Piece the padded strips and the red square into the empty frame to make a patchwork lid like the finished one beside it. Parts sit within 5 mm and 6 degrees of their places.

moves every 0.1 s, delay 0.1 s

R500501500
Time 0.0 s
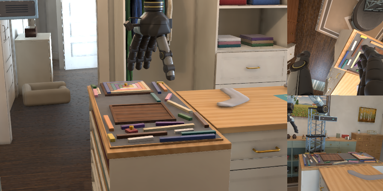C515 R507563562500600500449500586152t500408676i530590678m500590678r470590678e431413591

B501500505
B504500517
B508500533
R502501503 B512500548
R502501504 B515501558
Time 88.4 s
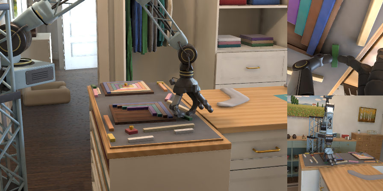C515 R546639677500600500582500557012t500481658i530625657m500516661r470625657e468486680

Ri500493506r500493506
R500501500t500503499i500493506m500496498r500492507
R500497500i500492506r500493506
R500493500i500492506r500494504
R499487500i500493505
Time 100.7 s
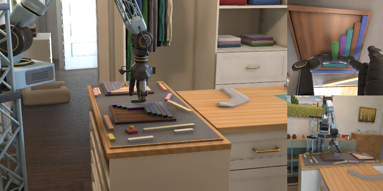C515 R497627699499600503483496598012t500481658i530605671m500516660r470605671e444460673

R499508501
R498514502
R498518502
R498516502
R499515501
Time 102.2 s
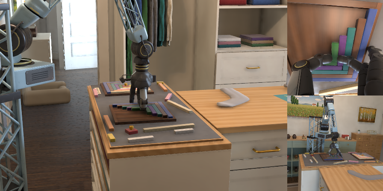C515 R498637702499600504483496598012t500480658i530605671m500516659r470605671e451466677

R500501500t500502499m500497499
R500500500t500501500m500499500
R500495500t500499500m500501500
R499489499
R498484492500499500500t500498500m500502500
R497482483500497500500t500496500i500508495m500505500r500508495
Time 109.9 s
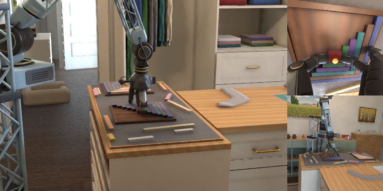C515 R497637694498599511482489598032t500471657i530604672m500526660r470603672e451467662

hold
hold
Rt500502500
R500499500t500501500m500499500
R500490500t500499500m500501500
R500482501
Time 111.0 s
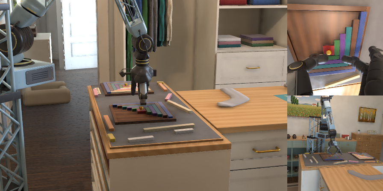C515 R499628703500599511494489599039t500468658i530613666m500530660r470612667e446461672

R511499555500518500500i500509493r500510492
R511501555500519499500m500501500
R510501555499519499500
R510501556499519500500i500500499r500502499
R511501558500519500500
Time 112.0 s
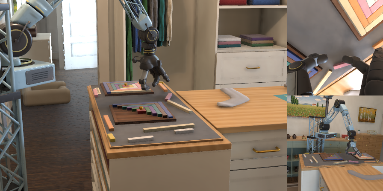C515 R510627763505600507561491579041t500467658i530620661m500531660r470623659e442472724

R512501564500521500500
R512502564500522499500i500505496r500503497
R512502565500522499500i500503497
R513501564500522499500
R514501564500521499500i500504496
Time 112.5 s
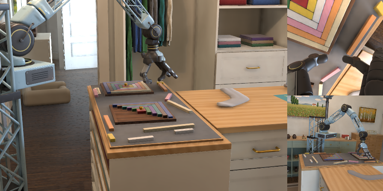C515 R517627797507600504587492549041t500467658i530621660m500531660r470623659e437488748

R513502563500521499500i500503497
R512502561500521500500i500503497
R512501558501520500500i500503497
R510501551501517499500i500503497
R508502542501514499500i500506494
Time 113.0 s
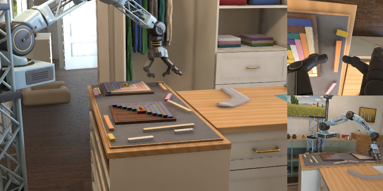C515 R523627829507600500599493513041t500467658i530618663m500531660r470623659e436512765

R506502529501510499500
R504502517501506500500
R502500507
hold
hold
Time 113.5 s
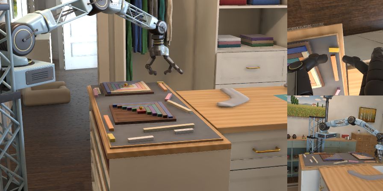C515 R525627840507600499600493500041t500467658i530619662m500531660r470623659e438522768

hold
hold
R500511500
R500521500500501499500
R500528501
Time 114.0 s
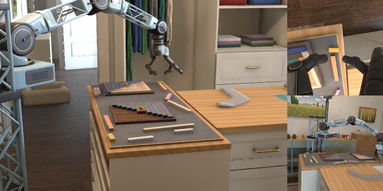C515 R525629840507600500600493500041t500467658i530619662m500531660r470623659e438524769

R499526501
R499521500
R500514500
hold
R500503500
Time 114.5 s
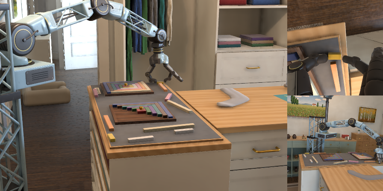C515 R525640840508600500600492499041t500467658i530619662m500531660r470623659e439529770

R500501500
hold
Rt500502500m500499500r500502498
Rt500505500m500495500
Rt500505500
Rt500504500m500495500
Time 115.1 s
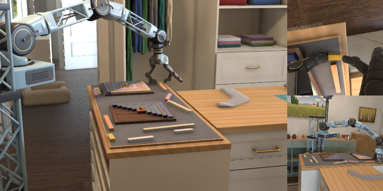C515 R525640840508600500600492499036t500469658i530619662m500529660r470622660e439529770

Rt500499500m500500501
Rt500500499i500504496m500497499r500502498
Ri500501499m500496498r500498502
R500497500t500502499i500498501m500495498r500496503
R500493500i500498502r500495504
R500487500t500503500i500499501r500496503
R500483498i500501499r500495504
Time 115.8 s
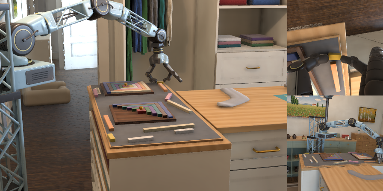C515 R525638840508600500600492499032t500470657i530613667m500525659r470617664e438527770

R499480491i500501499r500495504
R496481481t500503499r500496503
R494485468500499500500i500497502r500499500
R492489457
R491493446499498500500
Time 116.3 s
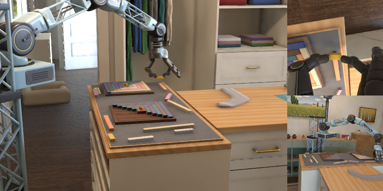C515 R524629833509600500600491500032t500471658i530614666m500526660r470611668e436514767

R490496440499498500500i500497502
R489499437500498500500
R489500437500498500500
R488501437499498500500
R489501437499498500500i500498501
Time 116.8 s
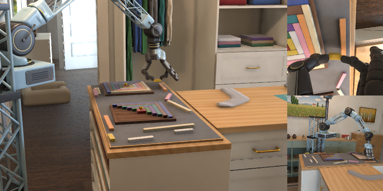C515 R518627799510600501599490504032t500471658i530610669m500526660r470607671e433487751

R489501437499498501500
R489500436499498501500
R489500437499498500500i500498501
R489501438500498500500
R489501437500498500500
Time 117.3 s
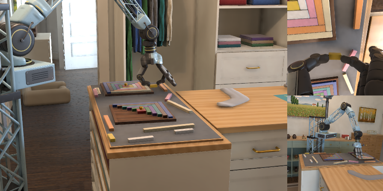C515 R513627769510599501599490508032t500471658i530608670m500526660r470607671e433475738

R489501436499498500500
R488500437499498500500
R489501438499498501500
R490501437500498501500
R489501437500498500500
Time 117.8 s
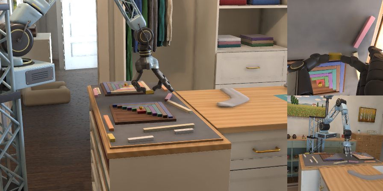C515 R507627736511599501599489512032t500471658i530606670m500526660r470607671e436465719

R488500437500498500500
R488501438500498500500
R490501437500498500500
R490501439
R491501447499499500500
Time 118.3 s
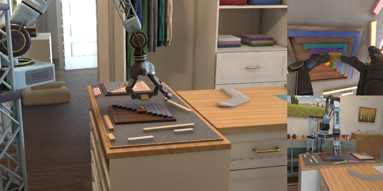C515 R501627700511599502598488516032t500471658i530606670m500526660r470607671e439457692

R492502458499499501500
R495501473
R497501484500499500500
R499501494
R500501498
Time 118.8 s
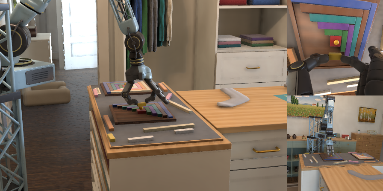C515 R498627683511599502598489518032t500471658i530606670m500526660r470607671e439456682

hold
hold
hold
R500507502
R500514504500501500500
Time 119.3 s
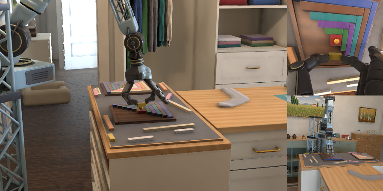C515 R498628683511599502598489518032t500471658i530606670m500526660r470607671e440457682

R500518504
R499517503
R499515501
R500513501
R503509504
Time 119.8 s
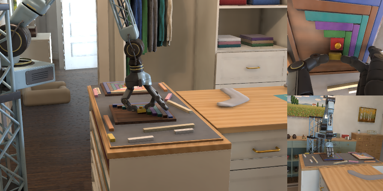C515 R498636685511599502598489517032t500471658i530606670m500526660r470607671e446462683

R505505506
R503504505
R500505502
hold
R500502500
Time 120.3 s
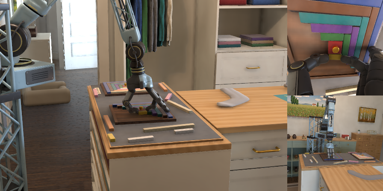C515 R499637687511599502598488517032t500471658i530607670m500526660r470607671e447463685

hold
hold
R500501500t500502499m500499500r500501500
R500499500t500501500m500499500
R500490500t500499500m500501500
R499482498
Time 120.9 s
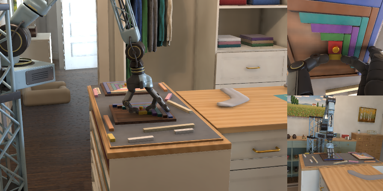C515 R499636687511599502598489517032t500471658i530607670m500526660r470608670e446462684

R496480491t500497500i500502499m500503500
R493484481500499500500i500509494m500503500r500509494
R489489468i500513491r500512491
R485493457500498500500t500499500i500513490e485487470
R480496446500497500500i500510492m500501500r500509492e485489467
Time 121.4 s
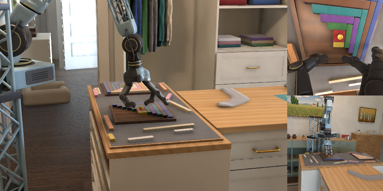C515 R495628677511599502598488518037t500468658i530616664m500529660r470616664e440456679

R478498439500497499500i500506495r500506494e486490466
R477500437500498499500i500504497r500505496e486492467
R477501437500498500500i500502498e487494468
R477502437500497500500r500502499e488496471
R476501437500497500500e489497474
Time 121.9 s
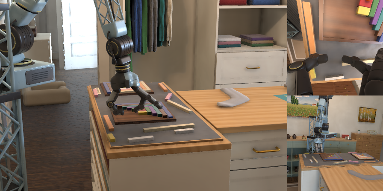C515 R484627645513599503596487523038t500468658i530624658m500529660r470625657e434453660

R477501439500497500500i500504496e491498478
R478501442500497500500i500505496e493500480
R481502449500497500500e493500480
R484502457e492500481
R489501470499499500500i500501499e493499487
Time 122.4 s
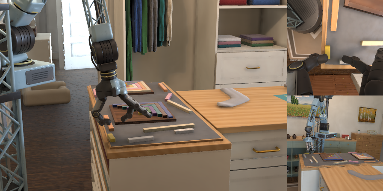C515 R472627613513599505595486528038t500468658i530625657m500529660r470624658e430454642

R494501482e494498494
R497501492e496498500
Re498498504
hold
hold
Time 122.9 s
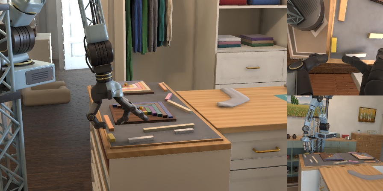C515 R470627608513599504595486528038t500468658i530625657m500529660r470624658e429454639

hold
R500506500t500501500m500499500
R500512501t500505500m500496500
R500518501m500495500
R500521501t500505500m500495500
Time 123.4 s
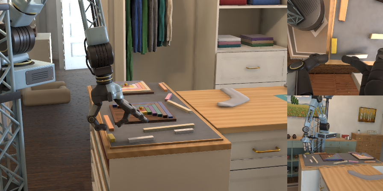C515 R470630609513599504595487528035t500470658i530625657m500528660r470624658e430455638

R500521501500500499500m500495500
R500520501t500503500m500496500
R499515501m500497500
R499511501t500503500
R500506500t500500499i500499501m500497499
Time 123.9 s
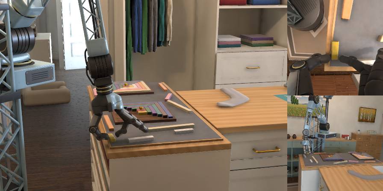C515 R470639609514599504595486528024t500475658i530625657m500521660r470624658e433462627

Rt500505497i500496503m500491496r500498502
Rt500502500i500500499m500500501r500501499
Rt500503499i500499501m500496499r500500499
R499501500t500500501i500503498m500505502r500502498
Rt500501501m500499501
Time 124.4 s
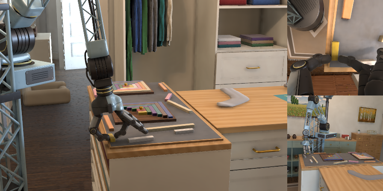C515 R471640609514599504595486528016t500478657i530624657m500517659r470621660e433462626

Rt500504501m500497501
Rt500505501
Rt500505500m500495500
Rt500500499m500499500
Rt500501498i500499501m500496498r500501499
R500501500i500495504r500497502
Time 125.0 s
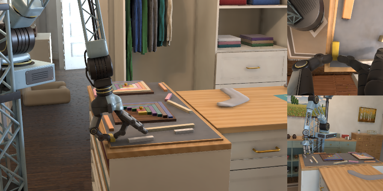C515 R470640609514599504595486528013t500480658i530624658m500516660r470622660e433462626

R500497500t500503499i500493506m500495498r500495504
R500493500i500493505r500495504
R500487501i500494505m500496498e496487522
R500483503
R502481510i500494504r500501499
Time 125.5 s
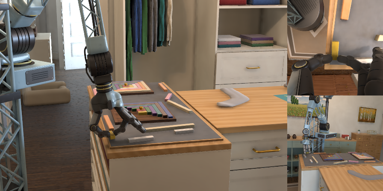C515 R471634609514599504595486529012t500480658i530615665m500515660r470613667e432458632

R504483519500501501500i500499501
R508486531
R512490543500502501500i500499500
R513495552500503501500i500500499e499490537
R514499558500503501500e498492532
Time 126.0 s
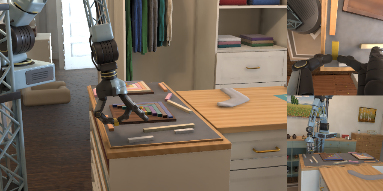C515 R475627627513599503596487525012t500480658i530609669m500515660r470610669e431453650

R515501560500502501500e499494530
R515501561500502501500e501496532
R515501561500503501500e502496534
R515501561e502497534
R515501560500503500500e501499534
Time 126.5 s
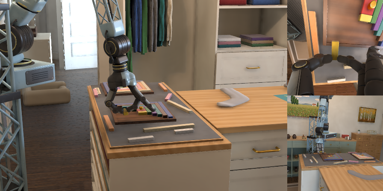C515 R483627659511599502597489521012t500480658i530608670m500515660r470610669e434452667

R515501558500503500500e500500533
R513501550501503500500e500500531
R510501539e499500527
R506501525501501500500e497499518
R504501514e496499509
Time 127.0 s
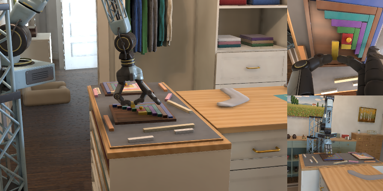C515 R489627682511599502598489518012t500480658i530608670m500515660r470610669e436454682

R502501505500500500500e496498503
R500501501e496497500
Re496497498
hold
hold
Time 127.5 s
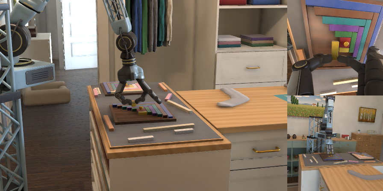C515 R489627684511599502598489518012t500480658i530608670m500515660r470610669e436454683

R501507500
R502514500
R502518500
R502518500
R500515501500501500500
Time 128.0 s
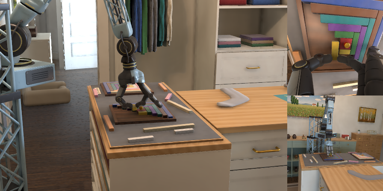C515 R490632684511599502598489518012t500480658i530608670m500515660r470610669e440457683

R500513502
R503508504500500500500
R505505506
R503503505
R501504502
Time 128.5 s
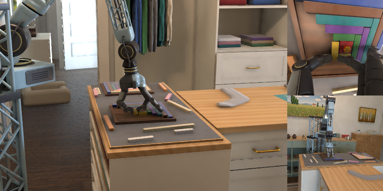C515 R491637686510599502598489517012t500480658i530608670m500515660r470610669e444461684

hold
hold
hold
Rt500502499i500506496m500497499r500503498
R500499500t500501500i500502499m500499500r500501499
R500490500t500499500i500499500m500501500r500501500
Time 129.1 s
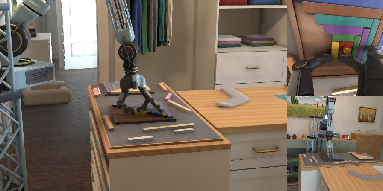C515 R491637686511599502598489517012t500480658i530609670m500515660r470610669e445461684

R500482499500501500500i500498501
R504480494500505501500t500498500i500499501m500502500r500499501
R510485486500510501500t500497500i500507496m500504500r500504497
R518490476500517501500i500511492m500505500r500508494
R524493468500523502500r500507494
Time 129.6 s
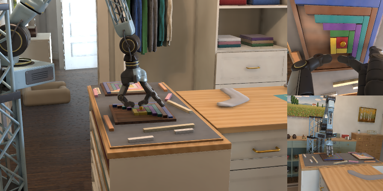C515 R494629682510600501599490507017t500478658i530612668m500518660r470612668e439457684

R529496462500529502500m500502500r500507494
R533499457500532502500i500505496r500507494
R535501454500534502500i500505496r500507494
R535501453500534502500i500505496r500505496
R534501454501534502500i500505496
